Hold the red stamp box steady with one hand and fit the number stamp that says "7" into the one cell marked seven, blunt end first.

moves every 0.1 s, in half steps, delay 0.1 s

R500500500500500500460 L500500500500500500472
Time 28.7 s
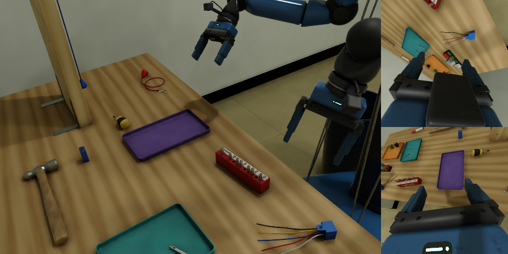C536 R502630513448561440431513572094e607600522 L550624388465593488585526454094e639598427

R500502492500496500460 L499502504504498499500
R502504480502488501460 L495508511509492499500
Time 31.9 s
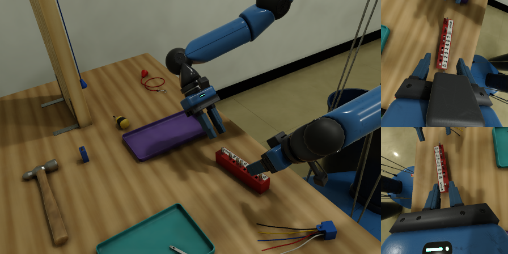C536 R507657447541575449422500438024e552586506 L531660419459575552578500562066e625593420

R507520492499500502494 L479550527
R507518490 L479550527
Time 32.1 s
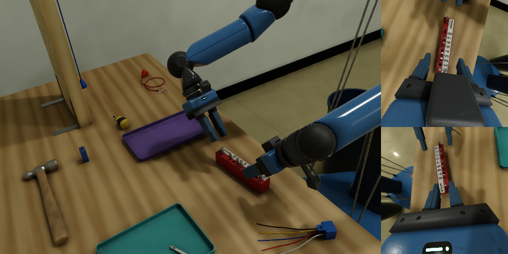C536 R508659445541575449422500438024e552585505 L528667423459574553578500562066e620591420

R509520490 L480550525
R507520490 L486538519
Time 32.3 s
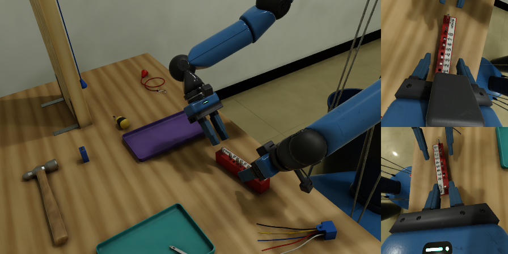C536 R509661445541576449422500438024e552585505 L526671425459574553579500562066e617590419

R507518490 L493522510500500500462
R507516492 L498510506
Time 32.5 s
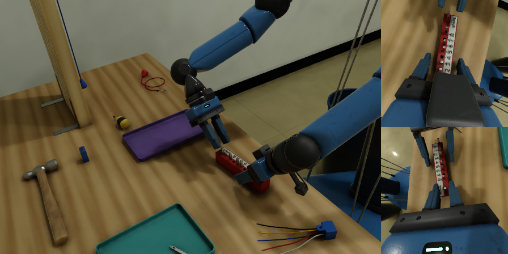C536 R509664443541575448422499438024e551584504 L525675427459574553579500562066e612586419

R506512494 L499502502
R503506497
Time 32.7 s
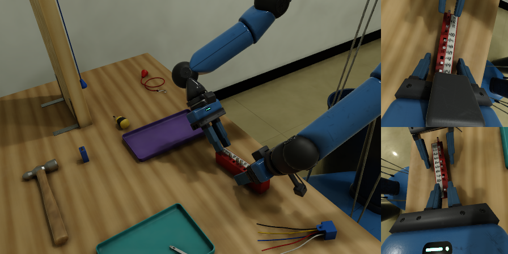C536 R510666442541575449422500438018e550583503 L524676427459574553579500562066e609585418

hold
R500500500
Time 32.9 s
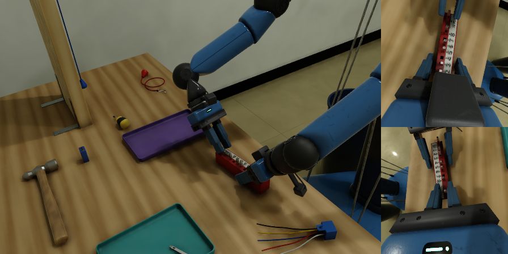C536 R510666442541576449422499438018e550583502 L524676427459574553579500562042e609585418

hold
hold
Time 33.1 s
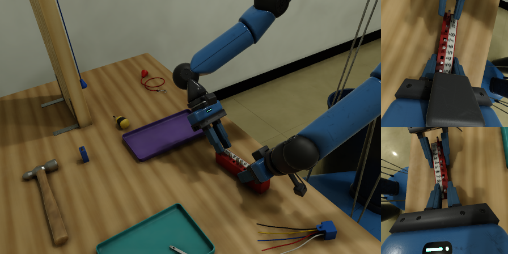C536 R510666442541576449422499438018e550583502 L524676427459574553579500562039e609585418

hold
R500498500
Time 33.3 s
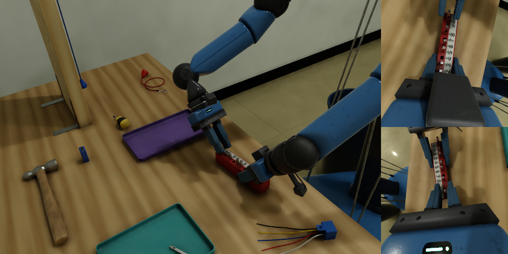C536 R510666442541576449422499438018e550583502 L524676427459574553579500562039e609585418

R500498500500500500488
hold
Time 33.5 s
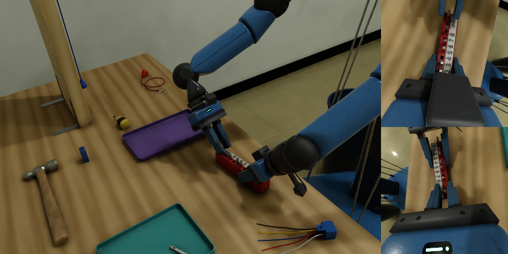C536 R510666442540576449422499438018e550583502 L524676427459574553579500562039e609585418

hold
hold
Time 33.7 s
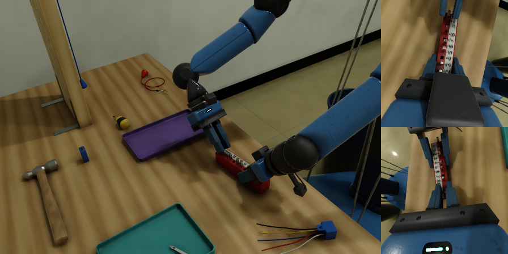C536 R510666442541576449422499438006e550583502 L524676427459574553579500562039e609585418

R500496500
R500488500
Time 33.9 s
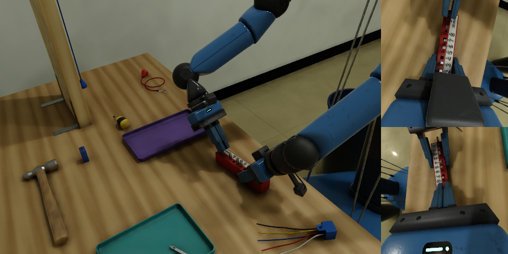C536 R510665442541576449422499438005e550583503 L524676427459574553579500562039e609585418

R502476501
R502466501
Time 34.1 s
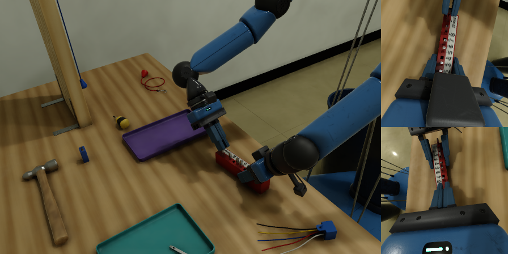C536 R510663442540576449422499438005e552585503 L524676427459574553579500562039e609585418

R502462501
R502454501501500498500
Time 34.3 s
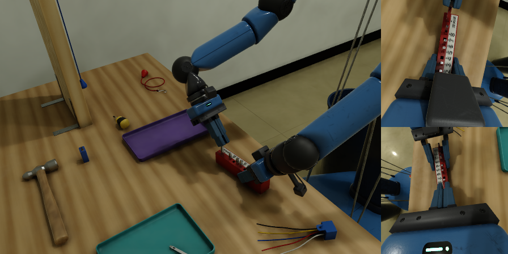C536 R510659442540576449422499438005e554587505 L524676427459574553579500562039e609585418

R502450499
R504456495
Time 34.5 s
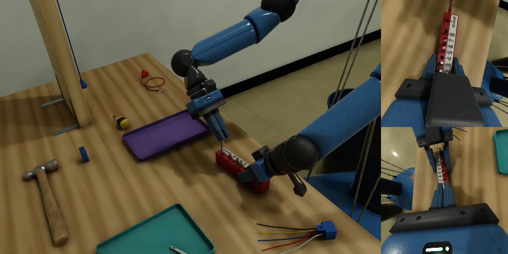C536 R510653442540576449422500438005e556588505 L524676427459574553579500562039e609585418

R509466490
R517478478
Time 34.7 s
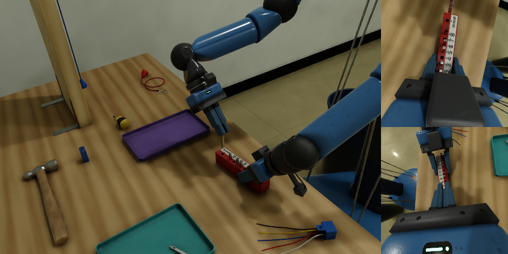C536 R511650442541576449422500438005e557588506 L524676427459574553579500562039e609585418

R526490468
R530502465
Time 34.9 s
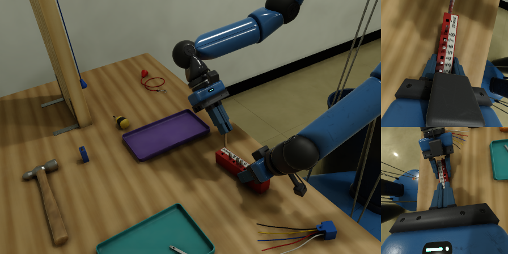C536 R514648438541576449422500438005e559589505 L524676427459574553579500562039e609585418

R525510468
R514520481
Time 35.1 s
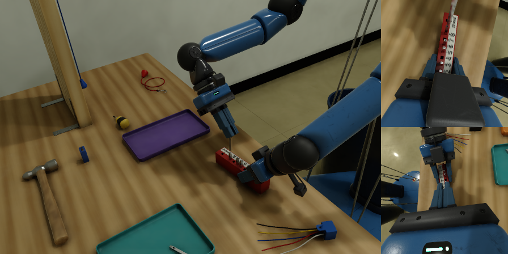C536 R516649435541576449422500438005e560589504 L524676427459574553579500562039e609585418

R504528493
R500528500
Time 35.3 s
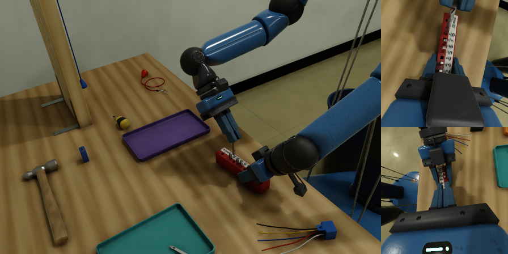C536 R518652433541576449422500438005e561589503 L524676427459574553579500562039e609585418

R499524502
hold
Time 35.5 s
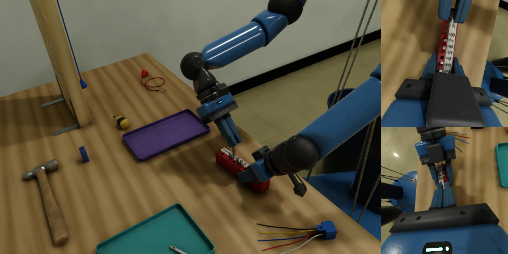C536 R518655433541575449422500438005e560589502 L524676427459574553579500562039e609585418

hold
R502500501
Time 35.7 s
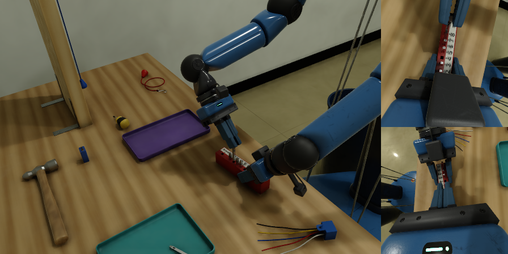C536 R517656433541576449422500438005e559589502 L524676427459574553579500562039e609585418

hold
hold
R500504500
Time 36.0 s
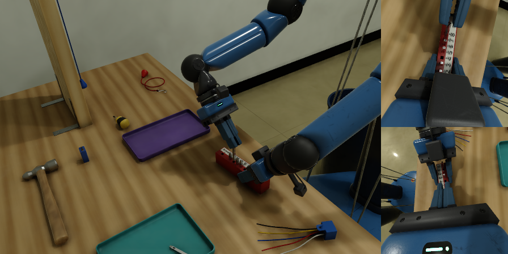C536 R518656433541576449422500438005e560589502 L524676427459574553579500562039e609585418

R499508502
R500506500
